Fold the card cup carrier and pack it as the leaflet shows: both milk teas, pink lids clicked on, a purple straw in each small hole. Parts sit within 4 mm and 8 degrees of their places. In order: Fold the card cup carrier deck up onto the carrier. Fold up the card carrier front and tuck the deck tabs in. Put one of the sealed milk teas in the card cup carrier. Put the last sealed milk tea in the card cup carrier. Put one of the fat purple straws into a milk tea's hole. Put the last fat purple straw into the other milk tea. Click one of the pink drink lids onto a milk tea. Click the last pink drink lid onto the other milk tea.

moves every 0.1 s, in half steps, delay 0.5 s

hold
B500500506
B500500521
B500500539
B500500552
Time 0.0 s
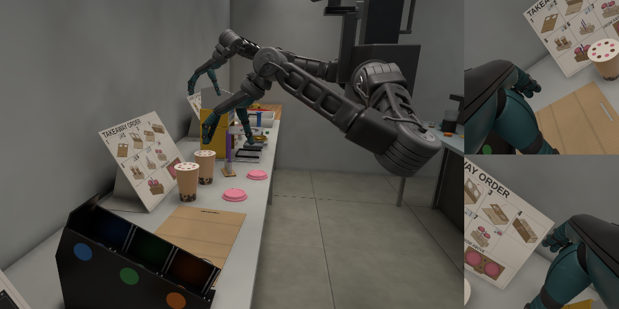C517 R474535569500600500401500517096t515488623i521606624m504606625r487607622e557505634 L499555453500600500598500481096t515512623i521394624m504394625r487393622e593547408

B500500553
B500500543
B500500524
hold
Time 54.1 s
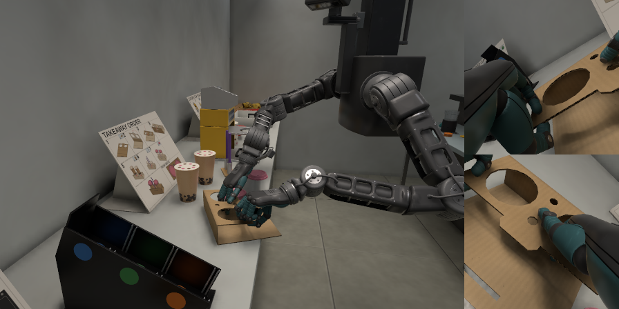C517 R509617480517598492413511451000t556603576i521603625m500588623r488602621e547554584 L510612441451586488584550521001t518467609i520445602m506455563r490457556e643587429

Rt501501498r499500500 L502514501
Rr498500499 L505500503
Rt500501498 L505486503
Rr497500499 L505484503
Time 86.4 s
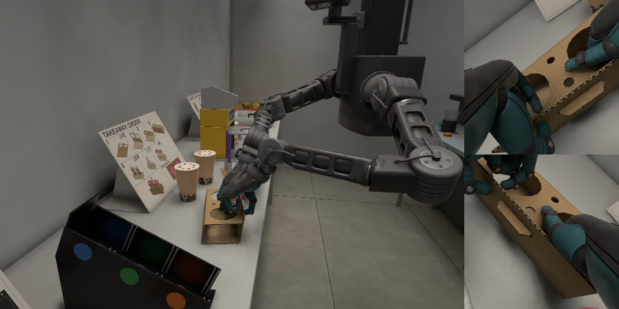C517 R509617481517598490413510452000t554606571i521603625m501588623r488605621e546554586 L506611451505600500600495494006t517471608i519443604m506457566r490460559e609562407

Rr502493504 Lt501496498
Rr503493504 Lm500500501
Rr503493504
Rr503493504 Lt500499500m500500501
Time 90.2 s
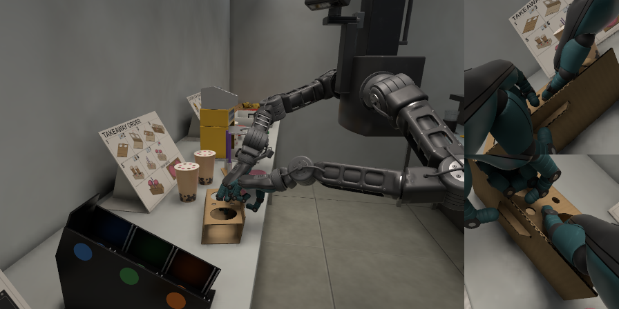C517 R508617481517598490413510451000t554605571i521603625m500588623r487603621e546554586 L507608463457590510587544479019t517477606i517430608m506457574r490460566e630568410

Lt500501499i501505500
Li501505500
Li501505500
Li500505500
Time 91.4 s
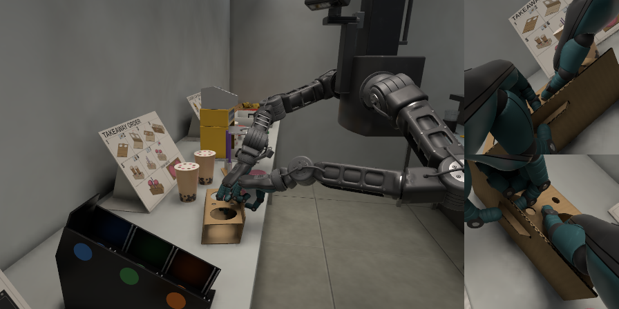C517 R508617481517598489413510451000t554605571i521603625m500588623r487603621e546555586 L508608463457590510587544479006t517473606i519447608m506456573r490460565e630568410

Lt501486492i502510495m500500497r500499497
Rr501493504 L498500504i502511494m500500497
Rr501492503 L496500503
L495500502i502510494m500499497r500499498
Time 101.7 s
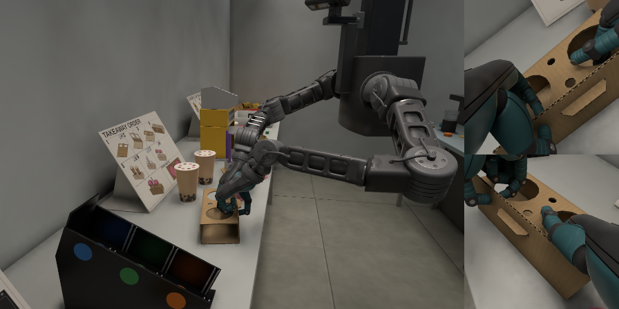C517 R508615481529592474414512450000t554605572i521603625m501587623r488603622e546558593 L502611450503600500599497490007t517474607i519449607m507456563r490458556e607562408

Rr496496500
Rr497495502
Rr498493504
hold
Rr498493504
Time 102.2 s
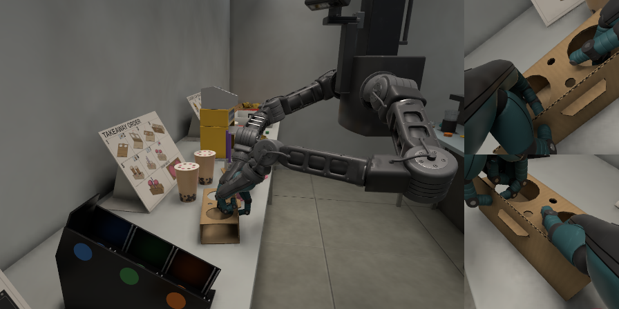C517 R508615481529592473415512449000t554605572i521603625m500588623r487603621e546558593 L502611450503600500599497490007t517474607i519449607m507456563r490457556e607562408

Rr498493504 Lt499497497i501506496
Rr498493504 Lt500499499i501502499
Rr498493504 Lt500501500i500499500
Rr498493503 Lt500503500i500497500
Lt499505500i499495500
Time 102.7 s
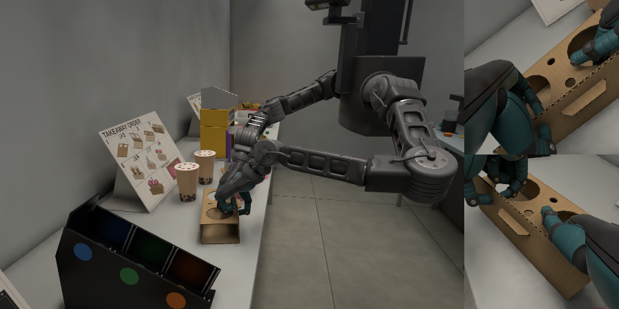C517 R508615481529592473415512449000t554605572i521603625m500587623r487604621e546558593 L502611450503600500599497490006t517474607i519449607m507456563r490457556e607562408

Rr498494501 Lt496514504i496476500m500501505r500501504
Rr497495500 Lt498512502i497478500m500501507r500501505
Rr497497499 Lt499504499i498485500m500501507r500501505
Rr496497499 Lt502495496m499500506r500501506
R514528509r496496500 Lt502493497r500501505
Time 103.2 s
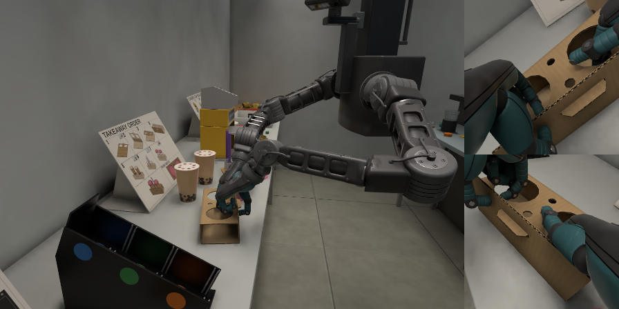C517 R508615481529592474415512449000t554605572i521603625m501587623r488603623e546558593 L502611451503600500599497490010t517476607i519447607m507456563r490457556e607562408

Rr496495502 Lr500501504
Rr496493505 Lm500500501
R509524509 L504500502t500499500
R505512504e506510487 L507490503m500500501
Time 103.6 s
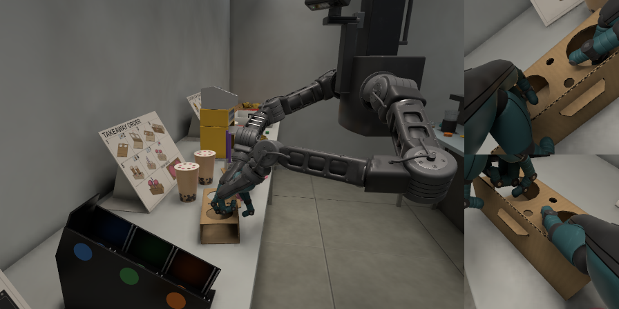C517 R508615481529592474415512449000t554605572i521603625m501588623r488604620e546558593 L502611451503600500599497490030t515487609i516426607m507457570r490459561e607562408

R500498500r497492504 L510476502
R496478500r497492503 L511460501
R492456503r499492502e486466496 L509446500500502500500
R486432502r502500499e481448502 L513434495499506502500
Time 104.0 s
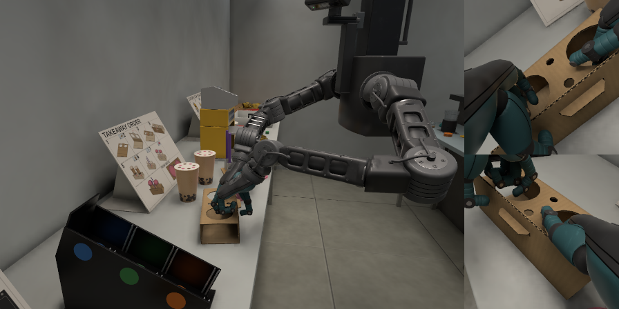C517 R508615481529592474415513449000t554605572i521603625m500588623r487604620e546558593 L502611451503600500599497490024t517481606i516426607m506457573r490460566e607562408

R485420504r503505497e481446507 L519426492501510503500
R496410505502502501500r502507497 L527430486501514503500
R507402512504504506500e481432522 L526438488501514503500
R521402530508510515500r501503499e480416542 L521454492501512503500
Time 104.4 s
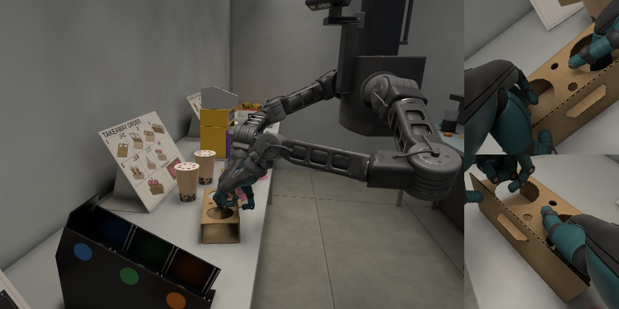C517 R508612481533591475415517450000t554605572i521603625m500588623r484597625e546558591 L504605451503600500599497490024t516480606i516426607m506457574r490460566e607560407

R532412550513514524500e484416552 L512470497501508503500e517460492
R541420559515516529500 L508486502e511484496
R543424560517516530500 L504496500500502500500e503494499
R541424559517518530500 L501500498e500498500
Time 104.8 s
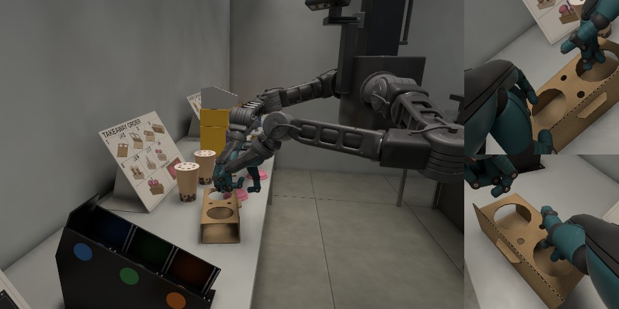C517 R506595482532591475415517451000t554605572i521603625m500588623r486601622e543548593 L508591449501600500598499483024t516480606i516426607m506457574r490460566e610547402

R539424558517518530500
R539432554516516527500
R535440548515514525500
R525454536513510519500
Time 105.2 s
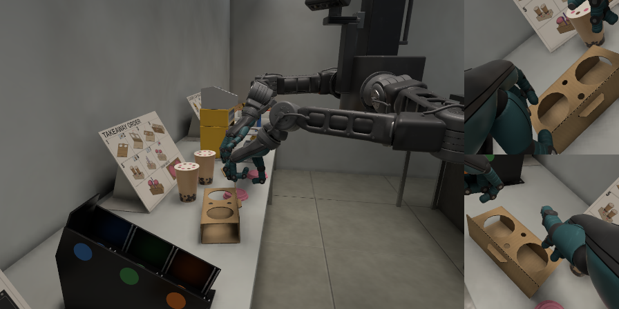C517 R512578492514597481408505460000t554605572i521603625m500588623r486603622e539531602 L511585448500600500598500478024t516480606i516426607m506457574r490460566e614537400

R515468525509508513500
R507484512
hold
R500500500500500500500
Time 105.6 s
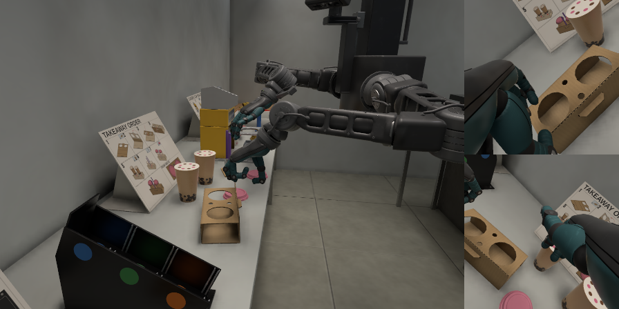C517 R519563504492599491405489471000t554605572i521603625m500588623r486603622e540518608 L510585448500600500597500478024t516480606i516426607m506457574r490460566e614537400

hold
R500502500
hold
L497500501
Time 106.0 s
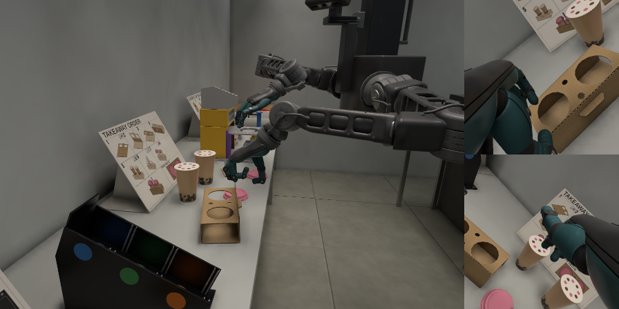C517 R521557509483598496405483475000t554605572i521603625m500588623r486603622e541511609 L510585448500600500597500478024t516480606i516426607m506457574r490460566e614537399

R500502500 L496500500
hold
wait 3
Le504526502
Le504554506
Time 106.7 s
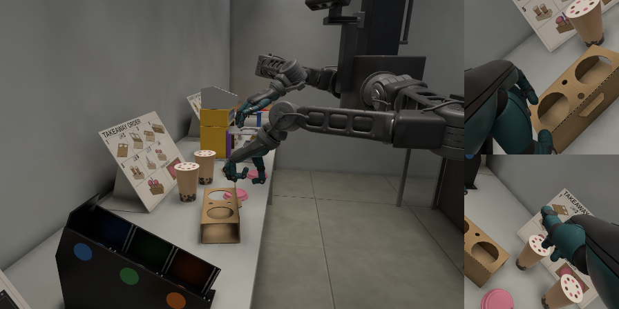C517 R521557509483598496405483475000t554605572i521603625m500588623r486603622e541511609 L510586448500600500597500478024t516480606i516426607m506457574r490460566e614535399

L502500501e503574512
Le500578518
Le499578522
L500502500e494576526
L501502498501500498500e493576530
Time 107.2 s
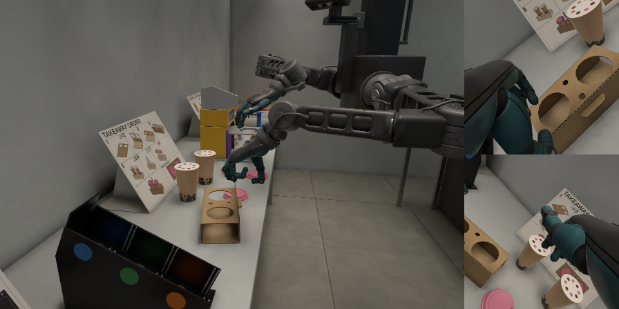C517 R521557509483598496405483475000t554605572i521603625m500588623r486603622e541511609 L510585448500600500598500478024t516480606i516426607m506457574r490460566e614536399

Le493566530
L500500500
hold
hold
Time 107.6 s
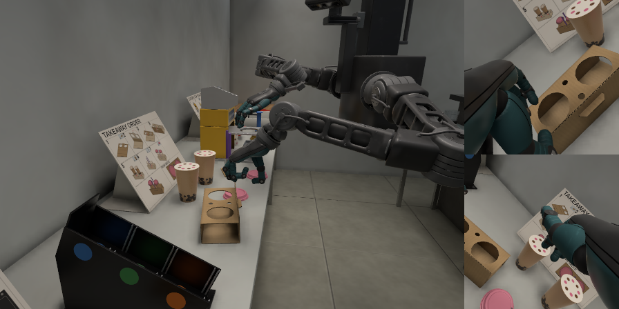C517 R521557509483598496405483475000t554605572i521603625m500588623r486603622e541511609 L510585448500600500597500478024t516480606i516426607m506457574r490460566e614552403

hold
hold
Li500500501
Lt501502505i500496507m500500505
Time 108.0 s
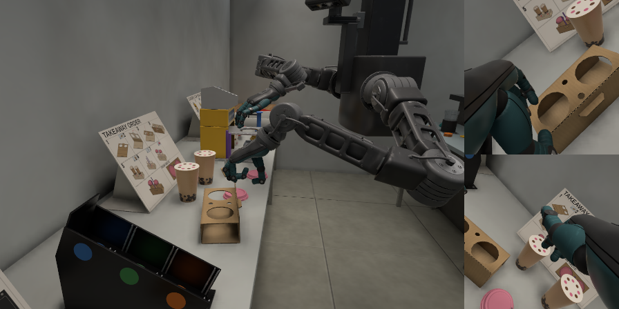C517 R521557509483598496405483475000t554605572i521603625m500588623r486603622e541511609 L510585448500600500597500478024t516480606i516426607m506457574r490460566e612564408

Lt503510513i501486515m499497523
Lt502521517i505475516m499474544
Lt498528511i506475509m500442544
Lt498521504i506485502m501441527
Lt498511500i504494500m501465507
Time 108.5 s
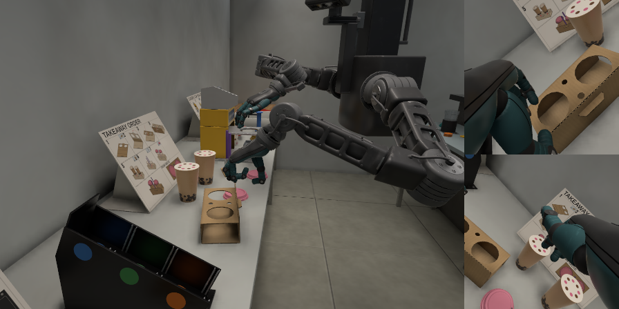C517 R521557509483598496405483475000t554605572i521603625m500588623r486603622e541511609 L510585448500600500597500478024t516480606i516426608m506457574r490460566e612564408

Lt499505500i502498500m501485500
Lt499502500
Lm500496500
R498498504 L496500503
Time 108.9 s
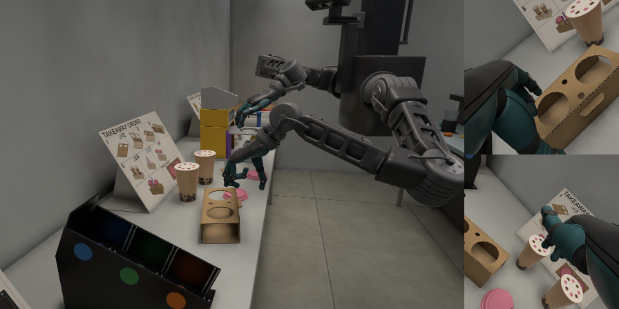C517 R521557509483598496405483475000t554605572i521603625m500588623r486603622e541511609 L510585448500600500597500478080t517504624i521398625m505420624r490460566e612564408

R493494519500500504500 L488498516
R484488539498502508500 L474496532
R473480562498506510500 L459496549e440514518
R462472581498508514500 L446496563e420526533
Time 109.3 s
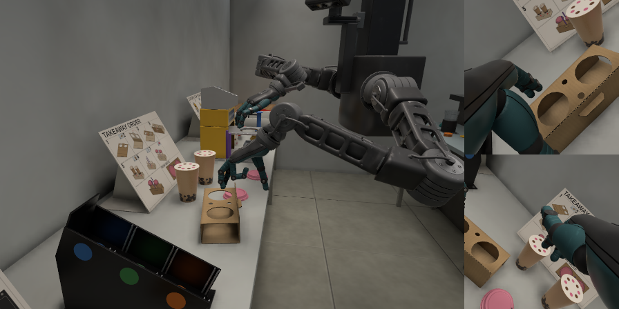C517 R521557509483598496405483475000t554605572i521603625m500588623r486603622e541511609 L510585448500600500597500478096t516512623i524394624m506394626r490460566e612564408

R450464600496510518500 L433494581e403536551
R440458613497510521500 L425490593
R428452619496510522500 L419490601
R423448621498510523500 L417490600
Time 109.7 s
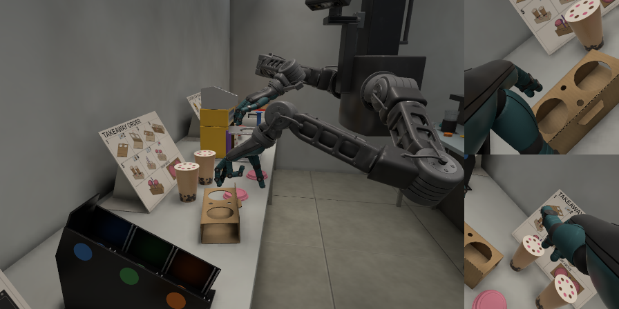C517 R519556514480598495405479476000t554605572i521603625m500588623r486603622e541510612 L506585452500600500597500478096t516512623i524394624m506394626r490460566e609564408

R422448623498512523500 L417490600
R426448624499512522500 L420490599
R433448628499512522500 L422492596
R441448634498510523500 L429492586
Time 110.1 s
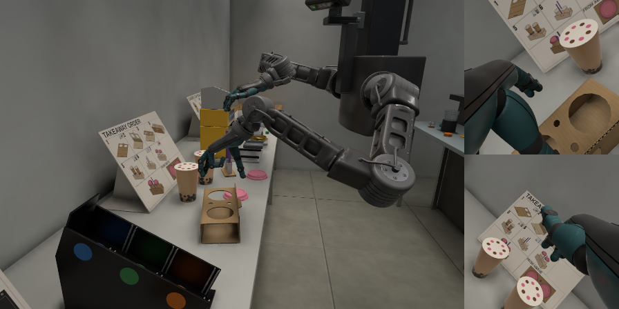C517 R508548535467594495407466483000t554605572i521603625m500588623r486603622e546509631 L493583469500600500597500478096t516512623i524394624m506394626r490460566e590570418

R455452638498510523500 L442494572
R467454639499510522500 L456496556
R484460632499510522500 L468498540
R494464621500510520500 L477498525
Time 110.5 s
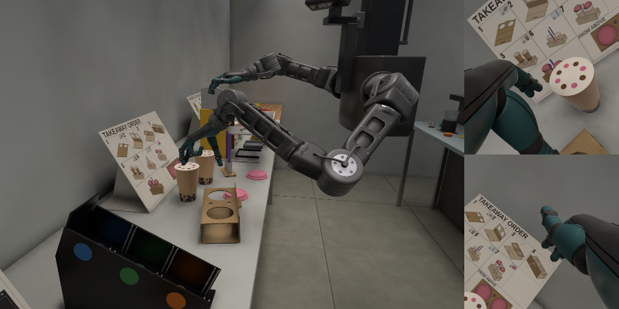C517 R491537560452588496413452491000t554605572i521603625m500588623r486603622e557509651 L476581489500600500597500477096t516512623i524394624m506394626r490460566e569572435

R500472599501508516500 L490500511
R501478578500508513500 L499500502500500500500
R503486555500504509500 L501500498
R502490534499502506500
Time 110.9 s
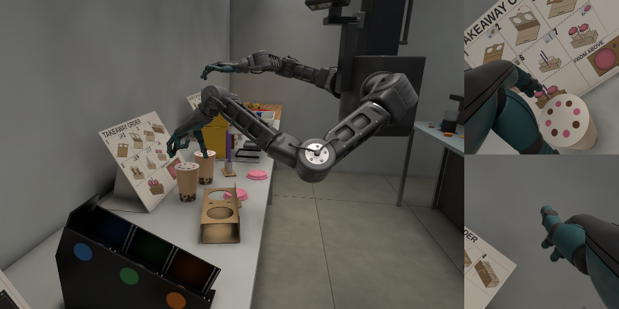C517 R482526588439579499421439498000t554605572i521603625m500588623r486603622e572513668 L464580503500600500597500478096t516512623i524394624m506394626r490460566e557568449

R500494518
hold
hold
hold
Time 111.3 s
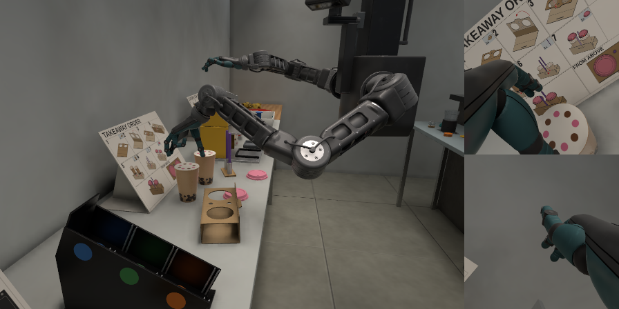C517 R481521607430572503428430502000t554605572i521603625m500588623r486603622e586518678 L462580505500600500597500478096t516512623i524394624m506394626r490460566e555567453

hold
hold
hold
R498498499
hold
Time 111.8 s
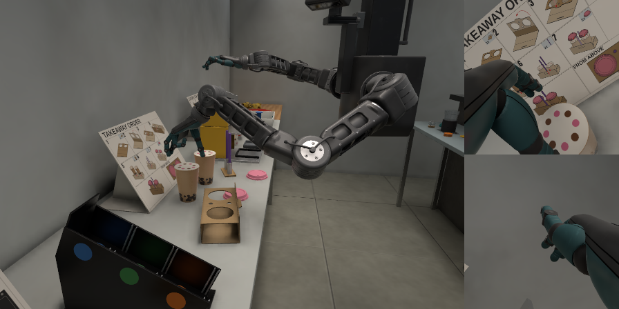C517 R481520611429570503430429502000t554605572i521603625m500588623r486603622e590519679 L462580505500600500597500478096t516512623i524394624m506394626r490460566e555567453

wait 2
L500516504
L499532506
L500548509
L501550507
L500552504
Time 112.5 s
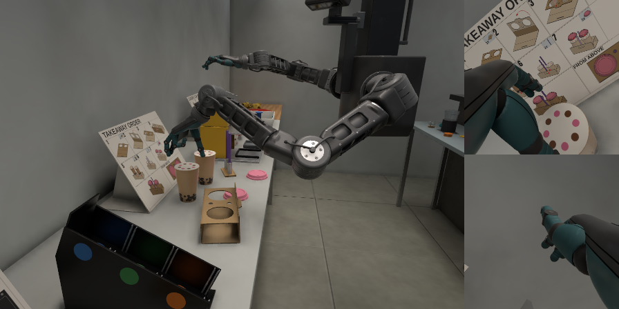C517 R481519611429570503430429502000t554605572i521603625m500588623r486603622e590519679 L462580505500600500597500478096t516512623i524394624m506394626r490460566e555567453

L500550500
L500544500
L501532498
L500516500
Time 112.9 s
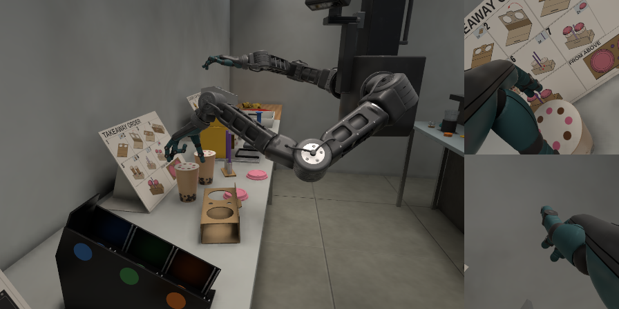C517 R481519611429570503430429502000t554605572i521603625m500588623r486603622e590519679 L462587506500600500597500477096t516512623i524394624m506394626r490460566e556569453

L498506499
hold
Lt499499500
L500500500t499494502i500505501m500506500
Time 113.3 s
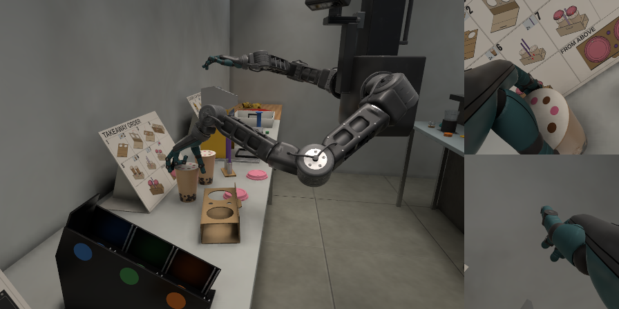C517 R481519611429570503430429502000t554605572i521603625m500588623r486603622e590519679 L462596507500600500597500477096t516512623i524394624m506394626r490460566e558573453

Li500512501m500512500
Li500513501
Li500502500m500511500
R500500500 Lt500494502i500499500m500499500
Lt500484504i499503501m500502500r500499498
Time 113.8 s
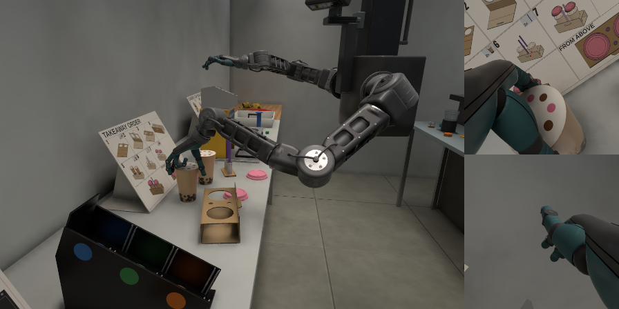C517 R481519611429570503430429502000t554605572i521603625m500588623r486603622e590519679 L462597507500600500597500477096t515513623i524394624m506394626r490460566e559574453

Lt501474505i499512502m500506500r500500497
Lt501473504i499513502m500510500
Lt501475504i499514502m500511500r500500497
Lt500477503i499515502r500500497
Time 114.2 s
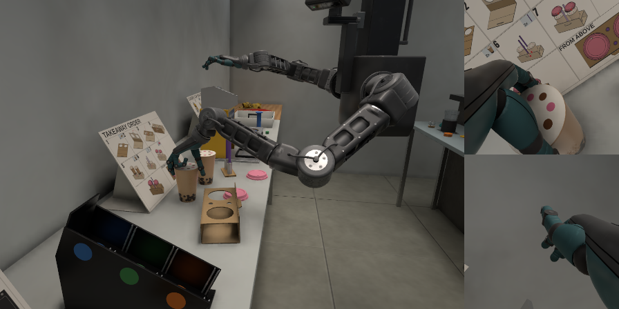C517 R481519611429570503430429502000t554605572i521603625m500588623r486603622e590519679 L462597507500600500597500477091t515511623i524403625m506407626r490460566e559574453

Lm500511499
Lr500500497
hold
hold
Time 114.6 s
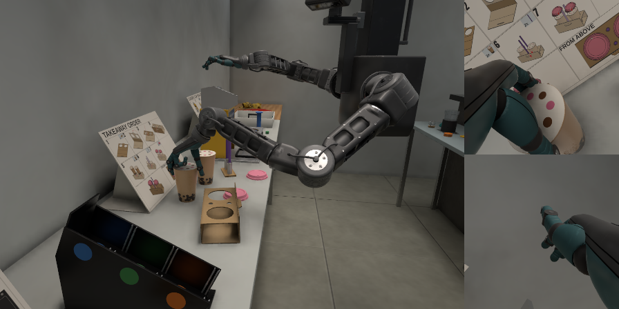C517 R481520610429570503430429502000t554605572i521603625m500588623r486603622e590519679 L462597507500600500597500477087t515506625i524402625m506405626r490460563e559574453

Lr500499498
hold
L500498500
L501484498r500499499
L504464495
L508436484
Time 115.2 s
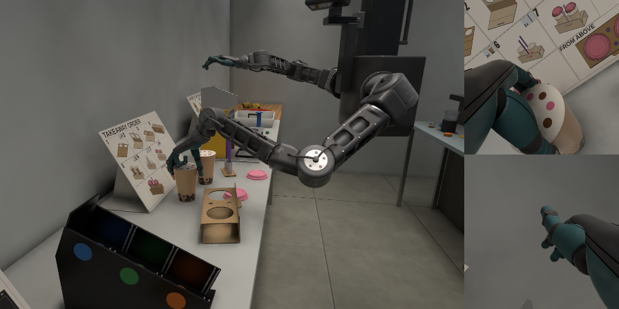C517 R481519611429570503430429502000t554605572i521603625m500588623r486603622e590519679 L462597507500600500597500478084t515504625i524404626m506406626r490459558e559574453

L513416468502498501500
L525408448
L538410429500496500500
L550436409
L558464392500496500500t499481503r500499499
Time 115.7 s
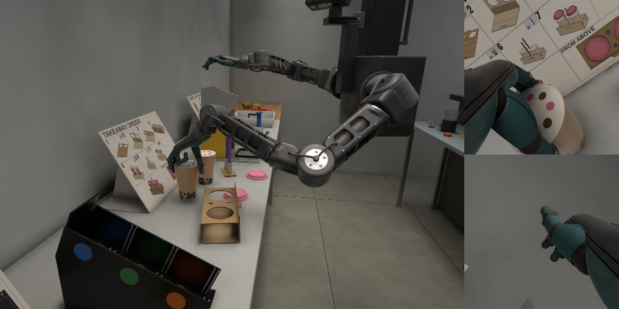C517 R481520611429571503430429502000t554605572i521603625m500588623r486603622e590519679 L463593506500600500597500477084t515504625i524404626m506406626r490458557e558573453

L563488381500494500500e570498409
L563494381498494499500
L561496385498494499500
L557496394
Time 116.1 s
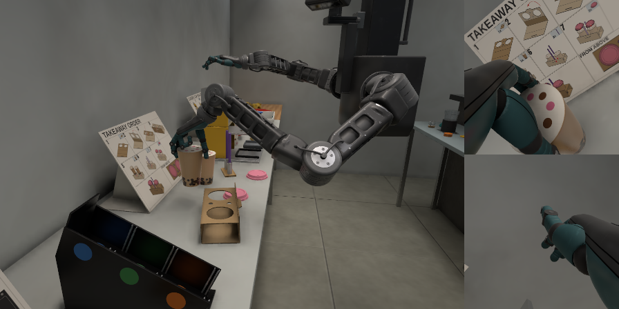C517 R481519611429570503430429502000t554605572i521603625m500588623r486603622e590519679 L469576495500600500598500480084t515504625i524404626m506406626r490458556e559569446

L549496410501496498500t502478504
L539496426
L527496448500498500500
L516496466
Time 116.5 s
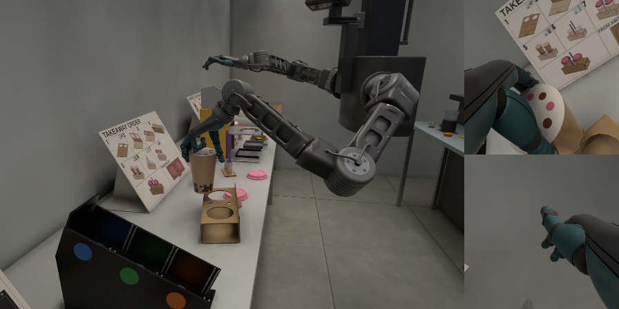C517 R481520610429571503430429502000t554605572i521603625m500588623r486603622e590519679 L482574471500600500599500483088t514508624i524404626m506406626r490457556e572569428

L508496484
hold
hold
hold
